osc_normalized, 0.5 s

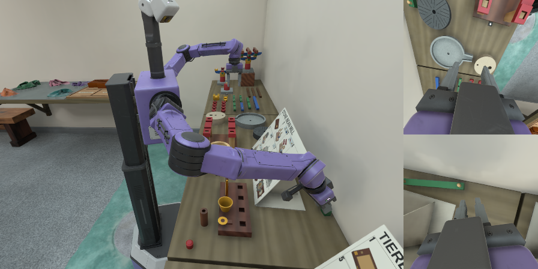R 555 -536 879, 50 6 -86, 9 -100 -1, 22. L 500 262 1082, 0 0 -100, -97 25 0, 54. Base. Camera 93 -964 1434, 14 87 -47, 98 -18 -4

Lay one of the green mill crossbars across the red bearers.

[0.115, 0.030, -0.082, 0.028, -0.325, 0.003, 0.54, 0.000, 0.000, 0.000, 0.000, 0.000, 0.000, -0.15, 0.000, 0.000, 0.000]
